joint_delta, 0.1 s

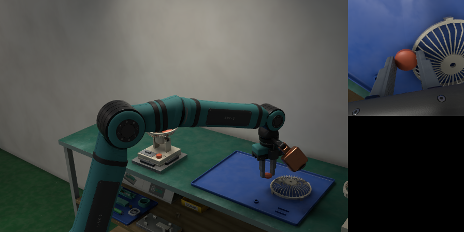R joints 13 16 89 0 75 96, 789 -161 73, 0 0 -100, 94 -33 0, 31. Camera -291 -1006 863, 57 73 -38, 78 -63 -5

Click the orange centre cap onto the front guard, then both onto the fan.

R526549413501535477490
